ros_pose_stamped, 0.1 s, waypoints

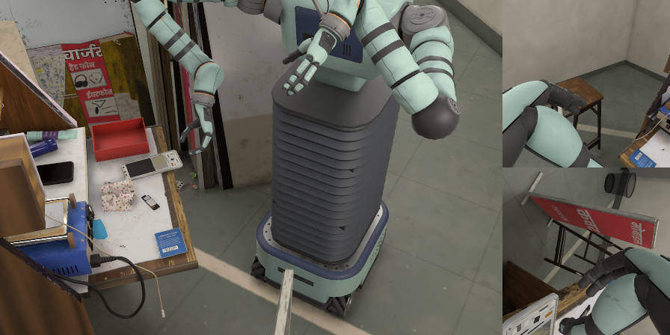R 402 -270 53, 62 -42 -66, 35 90 -25, 37, tips 12 14 104, 18 64 105, 3 64 105. L 458 50 413, 33 -63 -70, -88 -48 2, 81, tips 13 10 103, 18 -89 104, 3 -90 105. Camera 1336 476 1034, -64 -38 -67, -50 87 -1
right_pose: {position: {x: 0.4024, y: -0.2704, z: 0.0526}, orientation: {x: 0.120, y: 0.903, z: -0.186, w: 0.367}}
right_gripper: {position: 0.0371}
right_thumb: {thumb_x: 0.0125, thumb_y: 0.0143, thumb_z: 0.1044}
right_index: {index_x: 0.0175, index_y: 0.0640, index_z: 0.1052}
right_middle: {middle_x: 0.0033, middle_y: 0.0640, middle_z: 0.1052}
left_pose: {position: {x: 0.4584, y: 0.0504, z: 0.4132}, orientation: {x: 0.796, y: -0.465, z: 0.327, w: 0.205}}
left_gripper: {position: 0.0806}
left_thumb: {thumb_x: 0.0127, thumb_y: 0.0103, thumb_z: 0.1033}
left_index: {index_x: 0.0178, index_y: -0.0890, index_z: 0.1043}
left_middle: {middle_x: 0.0034, middle_y: -0.0895, middle_z: 0.1052}

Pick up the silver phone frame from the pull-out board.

right_pose: {position: {x: 0.3932, y: -0.2626, z: 0.0468}, orientation: {x: 0.026, y: 0.836, z: -0.310, w: 0.452}}
right_gripper: {position: 0.0329}
right_thumb: {thumb_x: 0.0125, thumb_y: 0.0155, thumb_z: 0.1044}
right_index: {index_x: 0.0175, index_y: 0.0625, index_z: 0.1052}
right_middle: {middle_x: 0.0033, middle_y: 0.0620, middle_z: 0.1053}
left_pose: {position: {x: 0.4590, y: 0.0501, z: 0.4129}, orientation: {x: 0.797, y: -0.465, z: 0.326, w: 0.205}}
